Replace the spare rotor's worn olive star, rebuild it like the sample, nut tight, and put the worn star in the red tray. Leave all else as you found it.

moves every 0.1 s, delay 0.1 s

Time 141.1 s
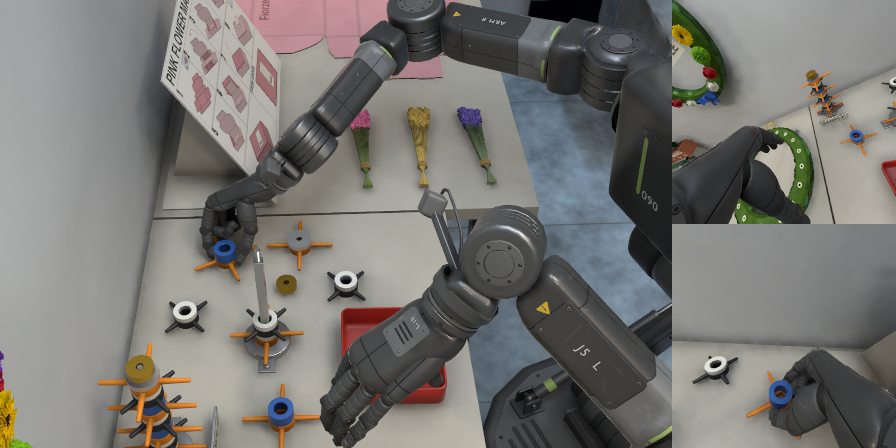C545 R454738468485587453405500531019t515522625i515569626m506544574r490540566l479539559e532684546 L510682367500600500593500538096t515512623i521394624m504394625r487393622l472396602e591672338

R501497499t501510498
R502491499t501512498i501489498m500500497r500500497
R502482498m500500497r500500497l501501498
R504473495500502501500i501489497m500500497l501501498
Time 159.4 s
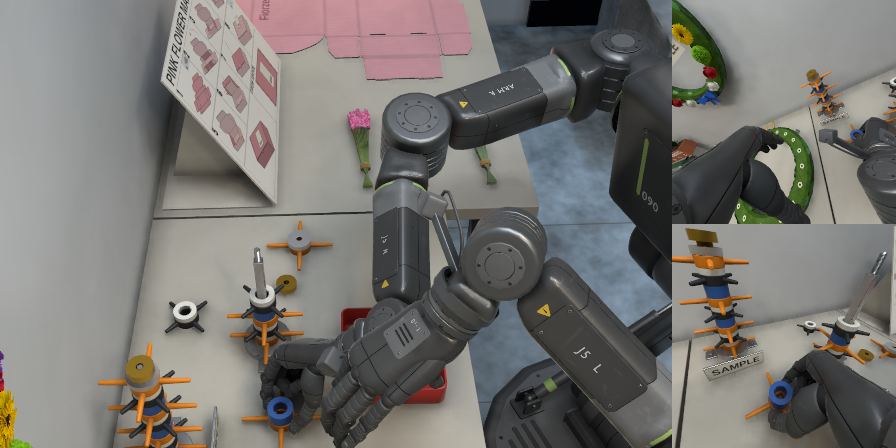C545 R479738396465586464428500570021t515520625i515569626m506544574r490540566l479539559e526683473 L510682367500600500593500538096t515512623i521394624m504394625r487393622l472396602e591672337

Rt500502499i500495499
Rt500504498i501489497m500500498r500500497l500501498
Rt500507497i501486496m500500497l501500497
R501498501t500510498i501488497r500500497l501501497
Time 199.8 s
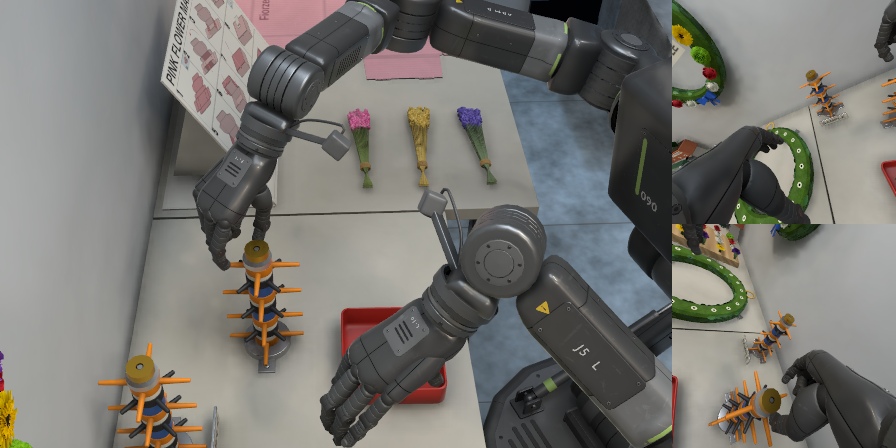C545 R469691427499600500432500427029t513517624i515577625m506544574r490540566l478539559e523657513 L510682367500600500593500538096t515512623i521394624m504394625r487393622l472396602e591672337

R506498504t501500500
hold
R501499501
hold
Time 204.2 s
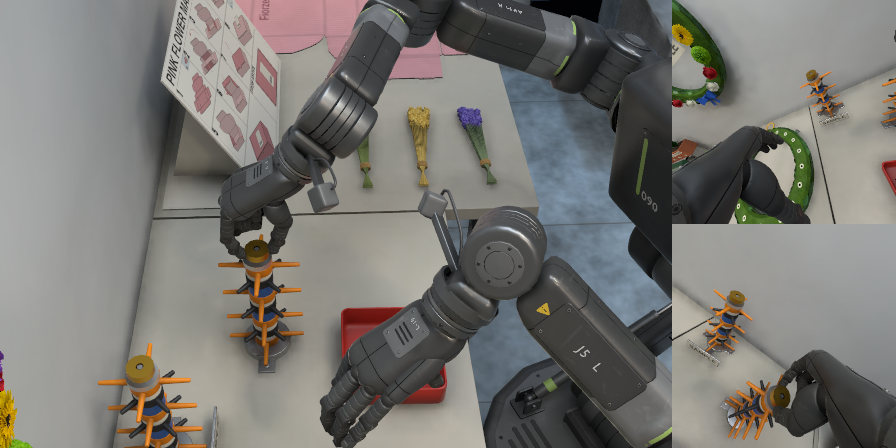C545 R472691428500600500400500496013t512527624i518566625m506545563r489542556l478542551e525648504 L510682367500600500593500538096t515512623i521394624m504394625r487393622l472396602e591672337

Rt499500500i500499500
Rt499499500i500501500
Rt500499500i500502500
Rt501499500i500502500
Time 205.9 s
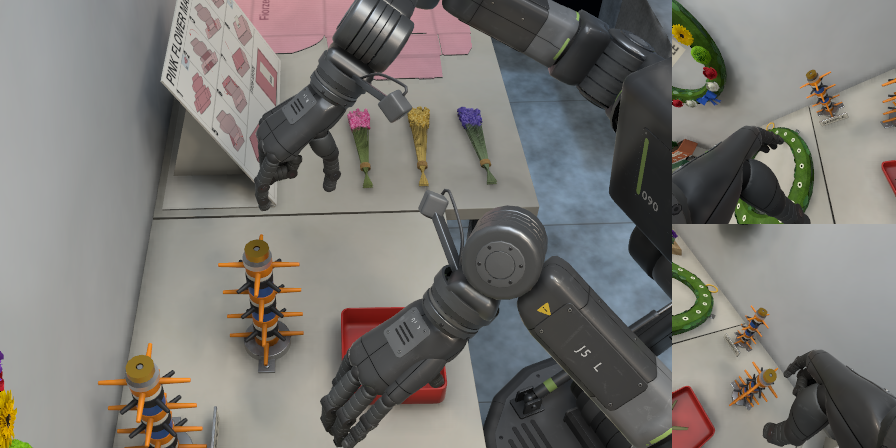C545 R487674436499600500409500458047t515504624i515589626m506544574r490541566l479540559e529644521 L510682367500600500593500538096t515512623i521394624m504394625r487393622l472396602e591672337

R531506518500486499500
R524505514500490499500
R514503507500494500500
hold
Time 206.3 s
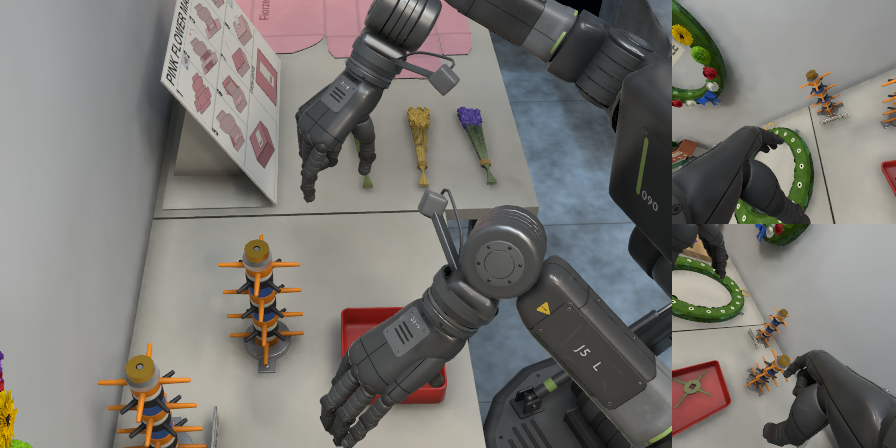C545 R499676443499600500419500441047t515504624i515589626m506544574r490541566l479540559e531648534 L510682367500600500593500538096t515512623i521394624m504394625r487393622l472396602e591672338

hold
R501499500
hold
hold
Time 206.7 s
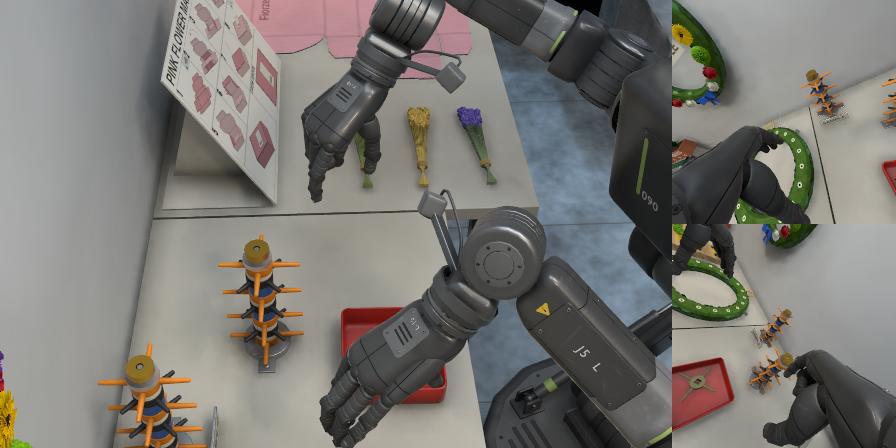C545 R500677444499600500420500439047t515504624i515589626m506544574r490541566l479540559e531649535 L510682367500600500593500538096t515512623i521394624m504394625r487393622l472396602e591672338

hold
hold
hold
hold
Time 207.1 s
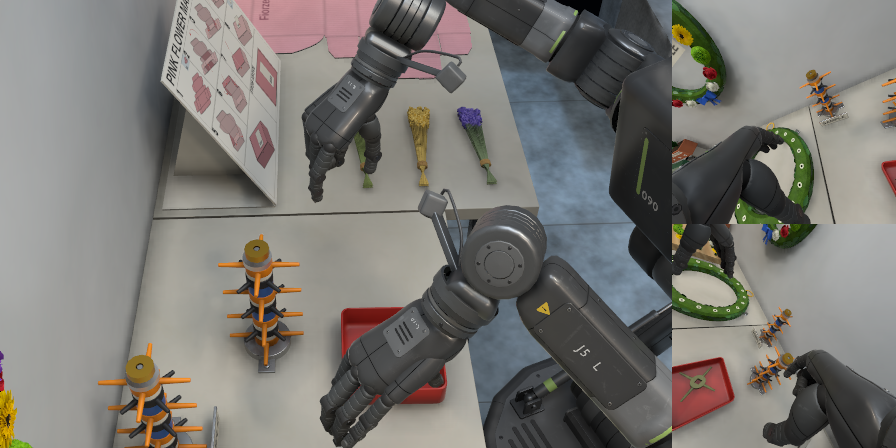C545 R500677444499600500420500439047t515504624i515589626m506544574r490541566l479540559e532649535 L510682367500600500593500538096t515512623i521394624m504394625r487393622l472396602e591672338

hold
hold
hold
hold
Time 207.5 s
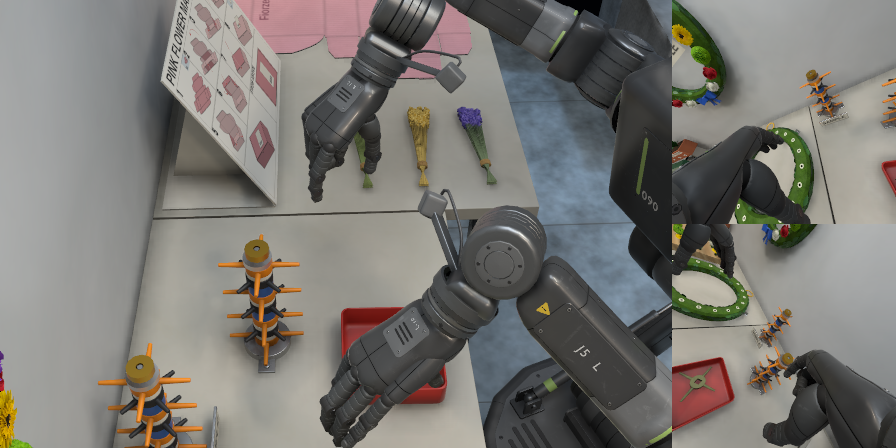C545 R500677444499600500420500440047t515504624i515589626m506544574r490541566l479540559e532649535 L510682367500600500593500538096t515512623i521394624m504394625r487393622l472396602e591672338

done
